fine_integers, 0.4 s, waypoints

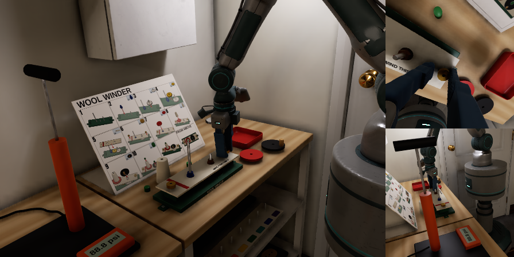R 476 125 60, 4 -11 -99, 31 -94 12, 34. Base. Camera -130 870 517, 66 -65 -37, -71 -70 -6
47607,12483,6025,29831,4834,334,3388,0,0,0

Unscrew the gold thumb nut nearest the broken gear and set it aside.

47432,12272,6001,30082,2809,254,3388,14,3,0
